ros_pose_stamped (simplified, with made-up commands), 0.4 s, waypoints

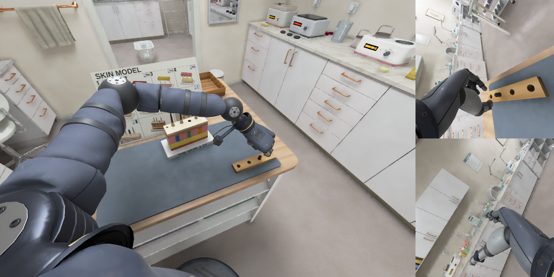R 375 -474 523, 98 -20 0, -20 -97 -11, 96, tips 15 -12 123, 21 106 124, 4 106 125, -13 107 122, -28 104 102. L 557 11 84, 44 -17 -88, 35 94 0, 15, tips 15 -26 124, 15 -68 125, 7 -44 74, -10 -41 66, -21 -39 59. Base. Head 25 47. Camera 123 34 559, 62 29 -73, 42 -91 0
right_pose: {position: {x: 0.3748, y: -0.4741, z: 0.5232}, orientation: {x: 0.698, y: -0.110, z: 0.707, w: 0.030}}
right_gripper: {position: 0.0960}
right_thumb: {thumb_x: 0.0149, thumb_y: -0.0120, thumb_z: 0.1231}
right_index: {index_x: 0.0211, index_y: 0.1057, index_z: 0.1242}
right_middle: {middle_x: 0.0039, middle_y: 0.1063, middle_z: 0.1253}
right_ring: {ring_x: -0.0125, ring_y: 0.1067, ring_z: 0.1216}
right_little: {little_x: -0.0281, little_y: 0.1044, little_z: 0.1022}
left_pose: {position: {x: 0.5573, y: 0.0111, z: 0.0836}, orientation: {x: 0.174, y: 0.954, z: -0.045, w: 0.240}}
left_gripper: {position: 0.0152}
left_thumb: {thumb_x: 0.0153, thumb_y: -0.0257, thumb_z: 0.1242}
left_index: {index_x: 0.0151, index_y: -0.0678, index_z: 0.1254}
left_middle: {middle_x: 0.0066, middle_y: -0.0440, middle_z: 0.0743}
left_ring: {ring_x: -0.0099, ring_y: -0.0407, ring_z: 0.0658}
left_little: {little_x: -0.0210, little_y: -0.0393, little_z: 0.0595}
base: {forward: 0.0000, left: 0.0000, turn_left: 0.000}
head: {pan: 0.431, tilt: 0.814}

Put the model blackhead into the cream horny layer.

right_pose: {position: {x: 0.3749, y: -0.4742, z: 0.5231}, orientation: {x: 0.698, y: -0.110, z: 0.707, w: 0.030}}
left_pose: {position: {x: 0.5612, y: 0.0067, z: 0.0417}, orientation: {x: 0.179, y: 0.954, z: -0.042, w: 0.237}}
left_gripper: {position: 0.0153}
left_thumb: {thumb_x: 0.0155, thumb_y: -0.0257, thumb_z: 0.1241}
left_index: {index_x: 0.0149, index_y: -0.0681, index_z: 0.1254}
left_middle: {middle_x: 0.0066, middle_y: -0.0435, middle_z: 0.0746}
left_ring: {ring_x: -0.0100, ring_y: -0.0408, ring_z: 0.0660}
left_little: {little_x: -0.0210, little_y: -0.0397, little_z: 0.0589}
head: {pan: 0.428, tilt: 0.814}
